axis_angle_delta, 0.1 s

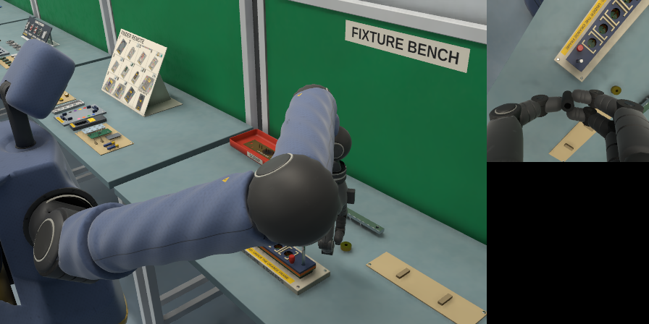R 605 -379 135, 1 0 -100, 74 67 0, 7, tips 0 -18 159, 15 15 160, -15 9 159. Base. Camera -38 -1177 927, 41 77 -49, 87 -50 -5

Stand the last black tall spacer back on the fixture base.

position: -1.2 2.8 0.1; rotation: 0.65 0.76 -0.03 0.2; gripper: 0.0; thumb: 0.0 0.2 -0.1; index: 0.0 -0.3 -0.1; middle: 0.0 0.1 0.0
base: 0.0 0.0 0.0
